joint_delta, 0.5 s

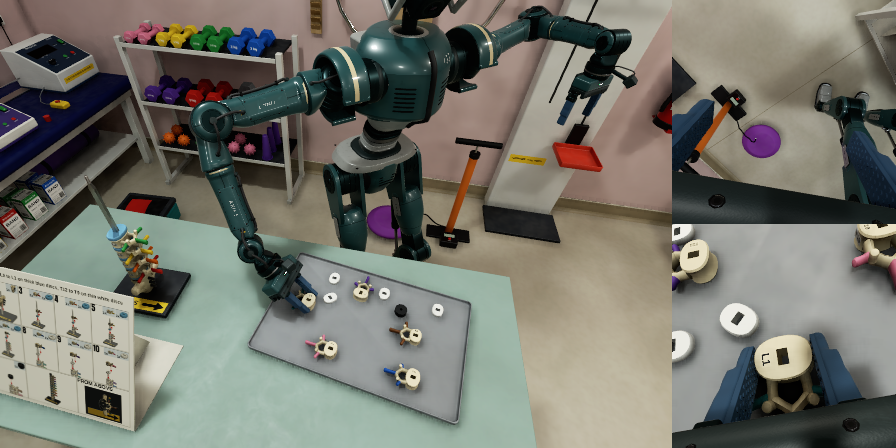R joints 55 91 -114 95 12 25 -136, 322 -445 22, 54 46 -71, 65 -76 0, 43. L joints 62 104 -51 117 101 -97 16, 293 469 313, 1 0 -100, 0 -100 0, 110. Torso joints 444. Base. Camera 820 -665 840, -61 36 -70, 49 87 2

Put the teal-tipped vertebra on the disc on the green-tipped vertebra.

R496551551548381493617494 B500500500
